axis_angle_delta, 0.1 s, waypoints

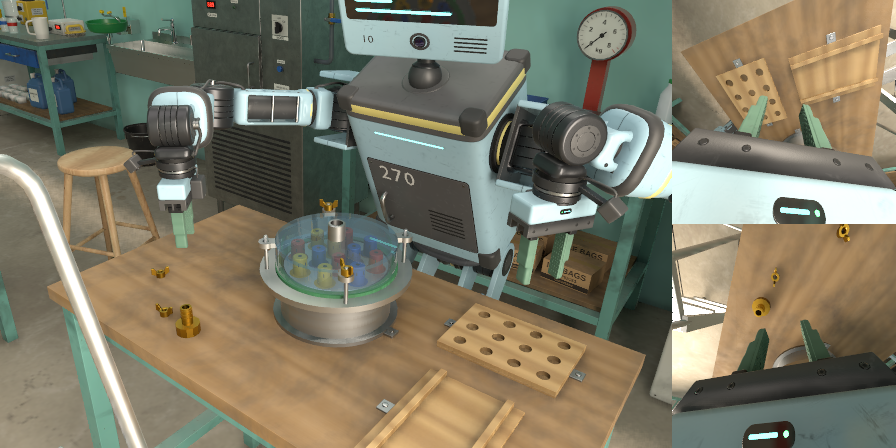R 608 -200 1026, -1 0 -100, -78 -62 1, 46. L 438 400 1092, 0 -1 -100, 85 -52 1, 46. Base. Camera 1208 618 1522, -71 -55 -43, -62 79 1

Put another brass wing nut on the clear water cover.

right position: 2.4 -2.1 -4.4; rotation: 0.02 -0.10 0.99 7.0
left position: 0.1 0.0 0.0; rotation: 0.25 0.40 -0.88 0.7
base: 0.0 0.0 0.0
